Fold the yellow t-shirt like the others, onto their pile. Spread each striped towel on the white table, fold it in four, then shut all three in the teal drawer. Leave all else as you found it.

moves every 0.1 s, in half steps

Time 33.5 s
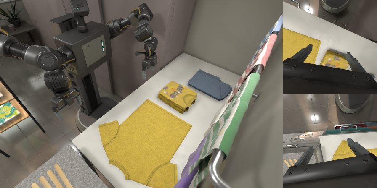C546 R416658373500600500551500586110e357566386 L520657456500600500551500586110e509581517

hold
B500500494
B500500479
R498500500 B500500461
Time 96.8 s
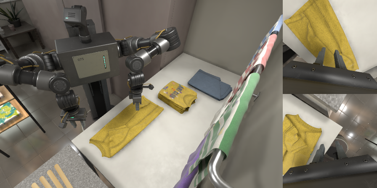C546 R422676362500600500400500496035e367584360 L500676395505600493502492400029e542586441

L500500500 B500500442
R502500500 B500500453
B500500469
L504500503 B500500485
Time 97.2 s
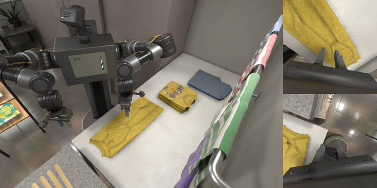C546 R407676362501600500400501508035e350584368 L488676385504600492490492401029e534586423

R506498501 L506500503500498500500
hold
hold
hold
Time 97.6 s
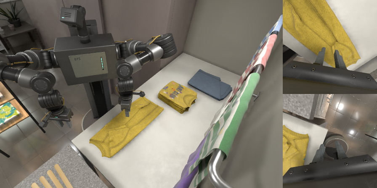C546 R407676362500600500400500509035e349584369 L489676385504600492491493401029e534586423

hold
hold
hold
R510500500498492500500 L496500483502506500500
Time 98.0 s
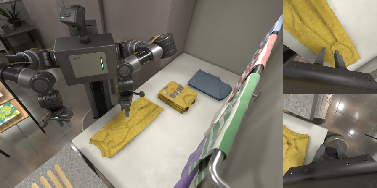C546 R407676362500600500400500508035e349584369 L489676385504600492491493401029e534586423

R519500497496484497500 L493500465502512500503
R533502493493474495500 L487502439504520501500
R542504490491466495503 L483504425504524501504
R546506491491460495500 L478506418506528501500
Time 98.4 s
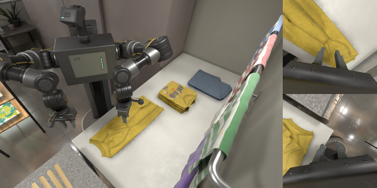C546 R414677361504600495401503489036e353584368 L486677373503600495477496403033e529588418

R544506490491460495500 L474508417506530503500
R542506490489460492500 L472510419504530503500
R542508490489460492500 L467510420504528501503
R540512490489460492500 L465512424504528501500
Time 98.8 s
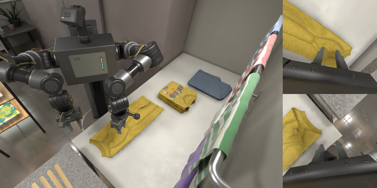C546 R422678359510599491407506462038e358585368 L481679358501600499459499409036e516591409

R538514490491460495500e519506497 L460512427504528501500
R536518489491460495500e517508496 L456518427504526501500
R536522489491462493500 L453522424504522499500
R534530489491462493500 L449530424505518497500
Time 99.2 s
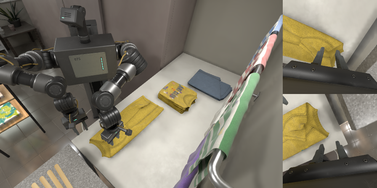C546 R430682357517598488421506439038e362587367 L473682343500600503444502417036e497597401

R530538488491462493500 L450534428503518494500
R526546490491466495500 L460544445501516496500
R521552493493474495500 L473550464501514496500e425562487
R515548494496486497500 L487554482
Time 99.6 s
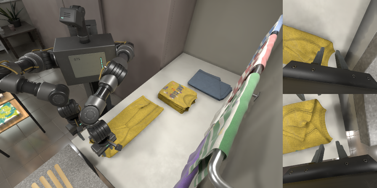C546 R434691355523597487436505424038e364594363 L465691333503600504436505423036e474610396

R509540497 L495548491
R502526498 L498532498
hold
hold
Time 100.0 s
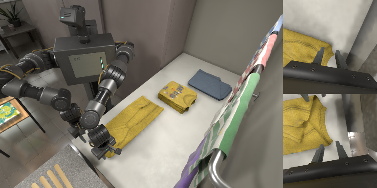C546 R435696354523597488436505423038e365598362 L465696333504600504436505424036e472615395

hold
hold
R504504501 L502504500
R506508501504500503500 L504510503
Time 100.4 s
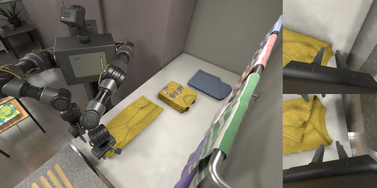C546 R435696355523597488436505423038e365598362 L465697333504600504436505424036e473615395

R510516501505500507500 L507518505
R510522501507500507500 L507522505
R508526503505498507500 L505524505
R502526500 L502524502
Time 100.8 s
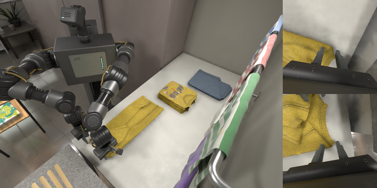C546 R437700355519598492436505423038e370601361 L466701334504600504436505423036e475616394

R500522500502500502500 L500522500
R498516500 L500516500
R500510502 L500510500
hold
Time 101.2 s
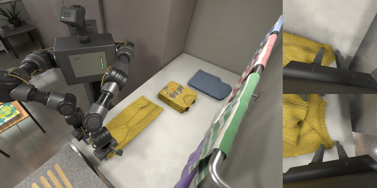C546 R437703355518598492436506423038e371603361 L466703334504600504436505423036e475618394

R500504500
hold
hold
R500504500500500500496 L502506502500500502496
R502504502500500500492 L502506502500500502492
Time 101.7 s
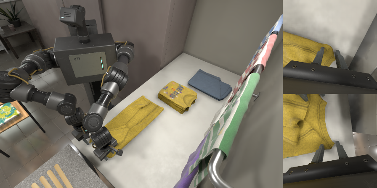C546 R437703355519598492436506423036e371603361 L466703334504600504436505423031e475618394

L504506503
R504504503500500502494 L502506502500502500495
R504504503
R502504502500500502497 L502506502500500502497
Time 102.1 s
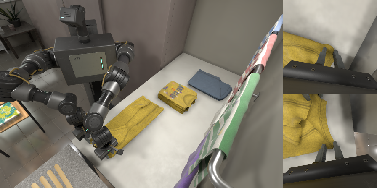C546 R438703356518598492436506423022e372603361 L467703335504600504435506424021e476617394

R502504502
R502506502500500500495 L502506502502500502495
R503506505 L502506502
R502506502500500500496 L502506502500500500496
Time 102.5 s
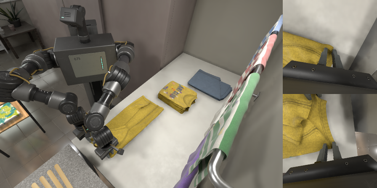C546 R438703356518598492436506423014e372603361 L467703335504600504436505424014e477617394

R504506503 L504506503500500500500
R504506503500500502493 L504506503500500500493
R505506505500500500493 L505506505502500500493e512506498
R505506507 L505506507e514506498
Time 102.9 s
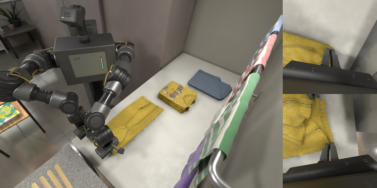C546 R439703357518598492436505423006e373603361 L468703336504600504436505424005e479617394

Le512506498
L504506503500500500500
R502506502500500502490 L502506502500500500490
L502506500
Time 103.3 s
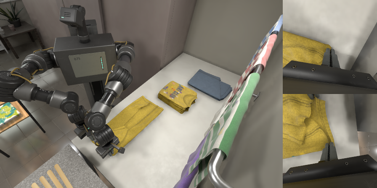C546 R439703358518598491436505424003e373603361 L468703336504600503436505424003e480617394

hold
hold
hold
R504494503502498498500 L503496505500500502500
R509480507e497482506 L507482507497500504500
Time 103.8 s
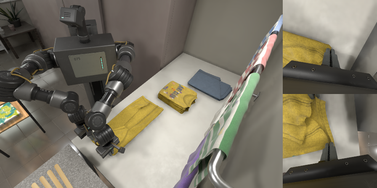C546 R439702358519598492436506423003e373603361 L468702337503600503436504424003e481616394

R514460514503498496500e495470509 L514462514495500505500
R519444521503498494500e496462514 L517446521493500507500
R522438526503500494500 L520436525491500509500
R524440528505500495500 L522438526491500509500
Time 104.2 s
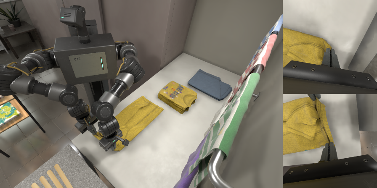C546 R443692362522597494437509423003e373596363 L472692341499600498436497424003e494606397

R526442528505498495500 L524442526493500507500
R528444528505498495500 L526446528495500505500
R529446533503498494500 L528446530495500505500
R533446537 L531446535495500505500
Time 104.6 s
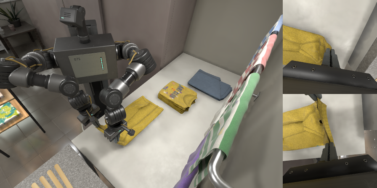C546 R448681368525597497438514423003e373590366 L477681346495600493436492424003e508597403

R535448540503498496500 L535450538495500505500
R537452538505498497500 L537454538495500505500
R539456538505500495500 L537458538493500507500
R539458538505500495500 L535460538493500507500
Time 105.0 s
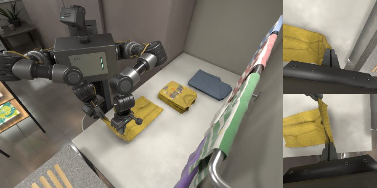C546 R456671375528596499439517423003e377585370 L484673353491599489436485424003e521591412

R538460542505498497500e525474522 L538462540493500507500
R542460545505498497500 L540462542493500505500
R544462545505498497500 L544466543493500507500
R546466547505498495500 L542468545493500507500
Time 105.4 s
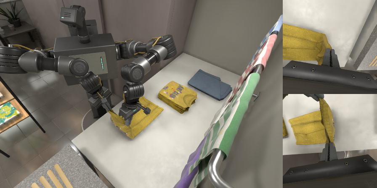C546 R464664384530595502440521422003e382581374 L492665362487598483437479425003e534588422

R546474547 L544476545495500507500e564492562
R546482547505500495500 L544484545493500505500e560496561
R546490547 L544492545493500507500e560504561
R546496547505498495500 L546498547493500507500
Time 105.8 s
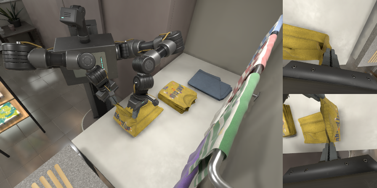C546 R472661393533594505441524423003e389580377 L500662370482596479438472426003e547587434

R547502548505498497500 L546502547493502507500
R547504548505498497500 L547504548493500507500
R547506548505498497500 L546506547493500507500
R546506547505498495500 L546508547493500507500
